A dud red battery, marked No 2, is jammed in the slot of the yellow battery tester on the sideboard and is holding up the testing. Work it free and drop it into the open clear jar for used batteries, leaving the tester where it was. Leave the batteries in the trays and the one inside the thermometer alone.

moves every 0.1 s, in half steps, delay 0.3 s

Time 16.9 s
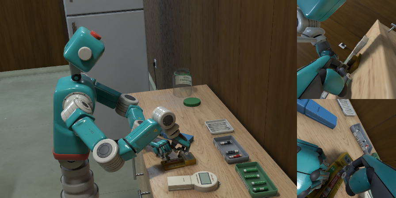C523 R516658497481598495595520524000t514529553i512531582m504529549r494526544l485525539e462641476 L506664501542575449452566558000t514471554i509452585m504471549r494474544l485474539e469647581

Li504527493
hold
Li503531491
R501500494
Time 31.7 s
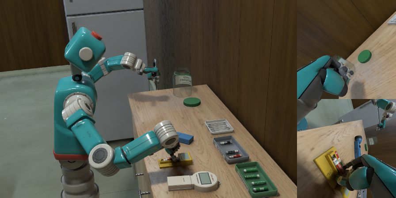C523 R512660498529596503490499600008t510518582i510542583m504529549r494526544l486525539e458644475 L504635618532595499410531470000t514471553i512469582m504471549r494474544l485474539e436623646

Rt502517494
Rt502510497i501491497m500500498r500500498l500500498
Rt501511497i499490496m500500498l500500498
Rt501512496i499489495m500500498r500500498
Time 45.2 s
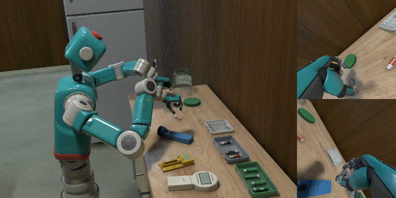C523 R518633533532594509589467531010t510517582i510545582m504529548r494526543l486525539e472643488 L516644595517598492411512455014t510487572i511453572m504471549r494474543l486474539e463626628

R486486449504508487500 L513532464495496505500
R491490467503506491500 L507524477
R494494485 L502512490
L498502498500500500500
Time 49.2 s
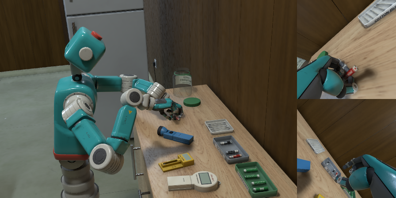C523 R514628513546588510586453520009t510517582i510545582m504529549r494526543l486525539e459643475 L523666580509599487415501448005t511483571i512466572m504471549r494474544l486474539e469635617

L498494502t501495500i501505499m500500498r500500498
L498486502i500505498m500500498l501500498
L496480501t500494499i500506498m500500498r500500498
L496478501t500496499i500505498m500500498r500500498
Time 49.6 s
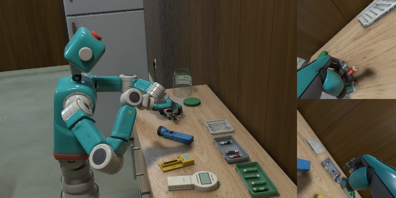C523 R514628513546588510586453520009t510517582i510545582m504529549r494526543l486525539e459643475 L522665580508599487415500448004t511482571i513465572m504471547r494474542l486474537e469635617

L496480501i501504498l500499499
L496484501r500499499l500499500
hold
Lr500499500
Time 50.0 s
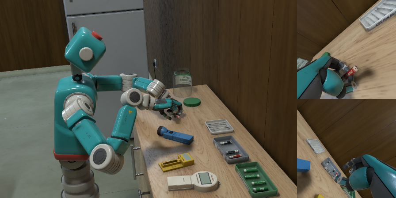C523 R514628513546588510586453520009t510517582i510545582m504529549r494526543l486525539e459643475 L522662580508599487415500448004t511482572i512466573m504471545r494474540l486474535e470633617

hold
hold
L499478508
L500456516
L502438528
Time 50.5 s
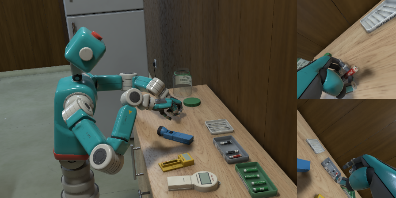C523 R514628513546588510586453520009t510517582i510545582m504529549r494526543l486525539e459643475 L522661580508599487415500448003t511482572i513466573m504471544r494473539l486473536e470633617

L504428540502500498500
L508426555509502493500e487458524
L511428571515504490500
L510430581516506487500
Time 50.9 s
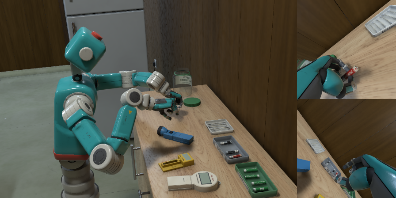C523 R514628513546588510586453520009t510517582i510545582m504529549r494526543l486525539e459643475 L523651584509599487415501448003t511482572i513466573m504471544r494473539l486473536e469627619

L513434585516506485500
L513440589518506485500
L514448593518506487500
L514462595515506490500
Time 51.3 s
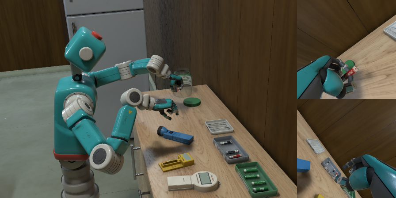C523 R514628513546588510586453520009t510517582i510545582m504529549r494526543l486525539e459643475 L526636600516599497413513452003t511482572i513466573m504471544r494473539l486473536e465619626

L514474595511504490500
L514486595509502493500
L514496595509502493500
L513500589509502495500
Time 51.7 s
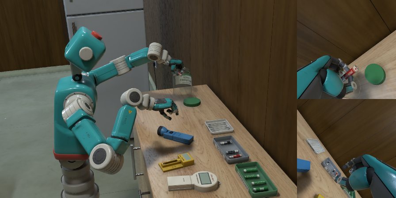C523 R514628513546588510586453520009t510517582i510545582m504529549r494526543l486525539e459643475 L530626620525597507413525457003t511482572i513466573m504471544r494473539l486473536e460617632

L512502579507502495500
L509502559505502495500
L504500538
L499500518
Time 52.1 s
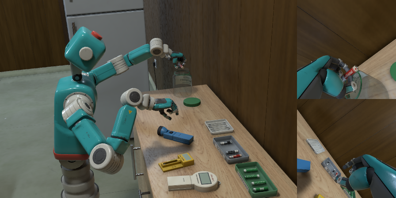C523 R514628513546588510586453520009t510517582i510545582m504529549r494526543l486525539e459643475 L534625639529595512414532461003t511482572i513466573m504471544r494473539l486473536e458618633

hold
hold
hold
hold
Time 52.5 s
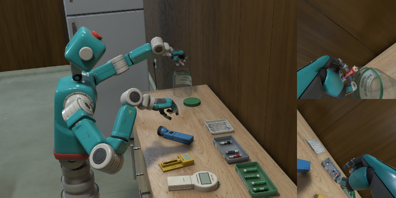C523 R514628513546588510586453520009t510517582i510545582m504529549r494526543l486525539e459643475 L536625647531594514414534462003t511482572i513466573m504471544r494473539l486473536e459618633

hold
L497498494
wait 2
L496500499
hold
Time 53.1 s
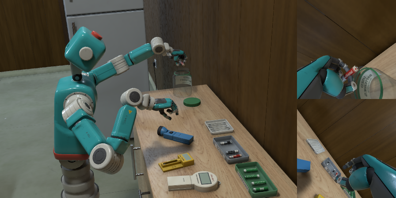C523 R514628513546588510586453520009t510517582i510545582m504529549r494526543l486525539e459643475 L536625646531594514414534462003t511482572i513466573m504471544r494473539l486473536e459618633

L496502501
L497514507
L498528514
L500534514
L499534508
L497532505e498510502
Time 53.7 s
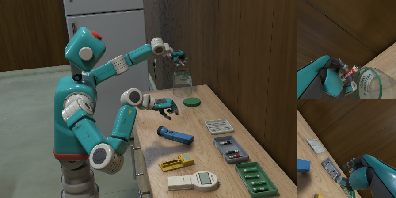C523 R514628513546588510586453520009t510517582i510545582m504529549r494526543l486525539e459643475 L536627647531594514414534462003t511482572i513466573m504471544r494473539l486473536e458619634

L496526501t501497499i500503498
L496514499t500499500i500501500
Lt500501500i500499500
Lt500503500i500497500
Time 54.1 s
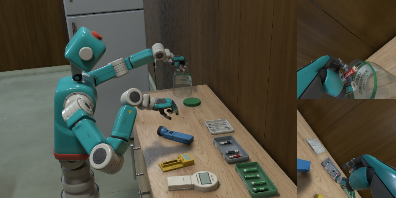C523 R514628513546588510586453520009t510517582i510545582m504529549r494526543l486525539e459643475 L536635649531594514414534462003t511482572i513466573m504471544r494473539l486473536e457622635

Lt500505500i500495500
Lt499508500i499488499m500500502r500500501l500500501
Lt500503500m500500503r500500502l500500502
Li499493500m500500504
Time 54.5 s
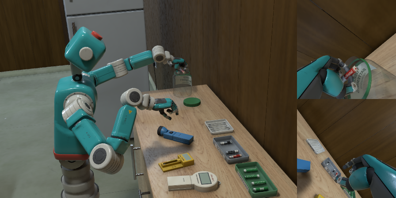C523 R514628513546588510586453520009t510517582i510545582m504529549r494526543l486525539e459643475 L536636649531594514414534462007t511484572i512463573m504471544r494473539l486473536e457622635

Li499498500r500500502
Lt500499500l500500501
Lt500497500
Lr500500501
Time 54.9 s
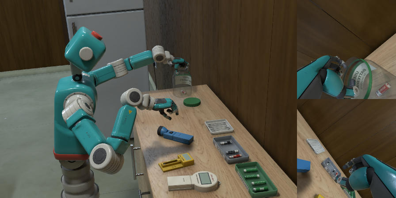C523 R514628513546588510586453520009t510517582i510545582m504529549r494526543l486525539e459643475 L536636649531594514414534462016t511488572i511452573m504471548r494473542l486473538e457622635

Lr500501501l500501501
L496494499
L496476499
L495456497t500501500i500499500
L489442492502502498500
